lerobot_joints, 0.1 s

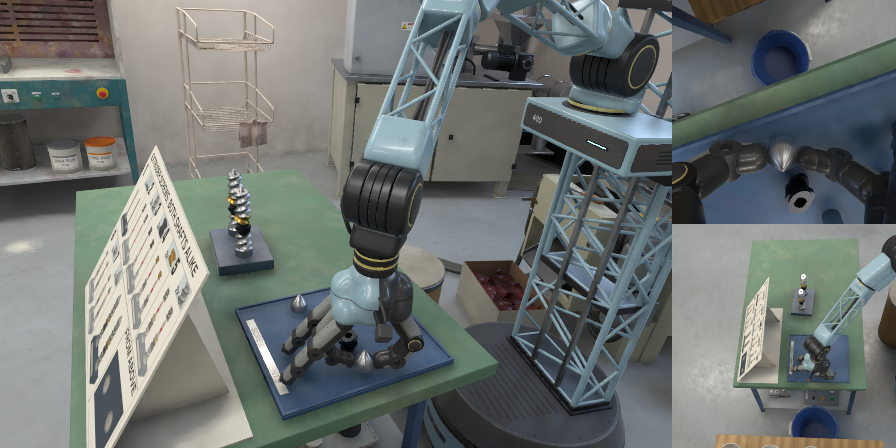R joints -17 66 26 74 -33 48 64, 750 428 22, 0 -1 -100, 98 -20 0, 25, tips 0 -26 157, 30 111 168, 0 22 159, -30 112 167. Torso joints 631. Camera 948 927 532, -24 -86 -46, -97 24 6
{"j1.pos": -17.1, "j2.pos": 65.5, "j3.pos": 25.9, "j4.pos": 74.0, "j5.pos": -32.9, "j6.pos": 47.9, "j7.pos": 63.6, "grip.pos": 16, "thumb_x.pos": 0.0, "thumb_y.pos": -26.3, "thumb_z.pos": 157.1, "index_x.pos": 30.3, "index_y.pos": 111.0, "index_z.pos": 168.0, "middle_x.pos": 0.0, "middle_y.pos": 22.0, "middle_z.pos": 159.2, "ring_x.pos": -30.3, "ring_y.pos": 112.0, "ring_z.pos": 167.4, "t1.pos": 631.0}

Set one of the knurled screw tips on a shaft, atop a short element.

{"j1.pos": -15.3, "j2.pos": 63.9, "j3.pos": 27.6, "j4.pos": 74.3, "j5.pos": -33.0, "j6.pos": 50.1, "j7.pos": 58.1, "grip.pos": 7, "thumb_x.pos": 0.0, "thumb_y.pos": -23.3, "thumb_z.pos": 157.1, "index_x.pos": 30.3, "index_y.pos": 105.0, "index_z.pos": 172.0, "middle_x.pos": 0.0, "middle_y.pos": 17.0, "middle_z.pos": 158.2, "ring_x.pos": -30.3, "ring_y.pos": 105.0, "ring_z.pos": 171.4, "t1.pos": 631.0}
